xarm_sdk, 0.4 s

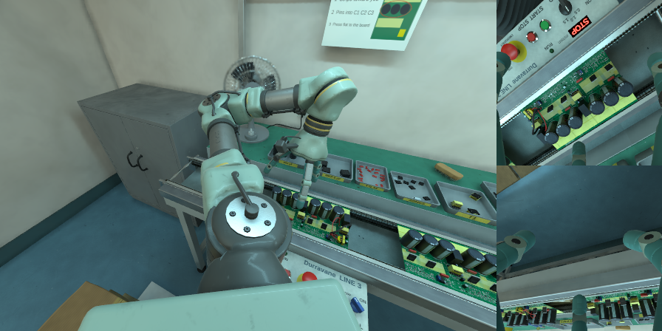R 472 -25 127, 32 22 -92, -13 97 19, 100, tips 0 -58 147, 50 29 147, -50 29 147. L 181 462 252, -20 -10 -97, -78 62 10, 142, tips 0 82 147, 72 -41 146, -71 -42 146. Base. Head 84 38. Camera 14 109 607, 9 77 -63, 99 -10 1
right.set_servo_cartesian([472.0, -24.5, 126.6, 168.6, 19.7, -176.5])
right.set_gripper_position(600)
right.move_thumb(0.0, -58.3, 146.6)
right.move_index(50.3, 29.3, 146.7)
right.move_middle(-50.1, 29.2, 147.1)
left.set_servo_cartesian([180.7, 462.4, 252.2, 174.4, -11.9, -127.4])
left.set_gripper_position(850)
left.move_thumb(0.0, 82.4, 146.9)
left.move_index(71.7, -41.0, 146.4)
left.move_middle(-71.0, -41.6, 146.5)
base.move(0.0, 0.0, 0.0)
head.move(84.0, 38.0)

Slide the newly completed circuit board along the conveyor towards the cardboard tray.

right.set_servo_cartesian([472.0, -24.3, 126.5, 168.6, 19.7, -176.5])
right.set_gripper_position(601)
right.move_thumb(0.0, -58.4, 146.6)
right.move_index(50.6, 28.4, 146.7)
right.move_middle(-50.3, 29.4, 147.1)
left.set_servo_cartesian([186.9, 436.7, 266.5, 171.6, -13.7, -119.9])
left.move_thumb(0.0, 82.5, 147.0)
left.move_index(71.9, -41.2, 146.2)
left.move_middle(-71.3, -41.9, 146.4)
base.move(-0.1, 0.0, 0.0)
head.move(83.9, 38.0)
